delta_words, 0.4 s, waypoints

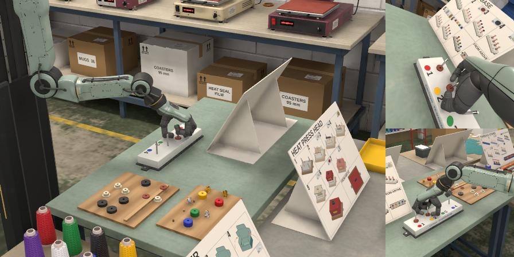R -69 952 1890, 0 100 0, 100 0 9, 17, tips 22 30 129, 23 81 131, 8 52 88, -14 49 78. Base. Camera 988, -1 43 90, 100 2 0

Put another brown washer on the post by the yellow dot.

R up 8 tipaway 0 close 1t500500500i500500500m500501504r500500500 B500500500
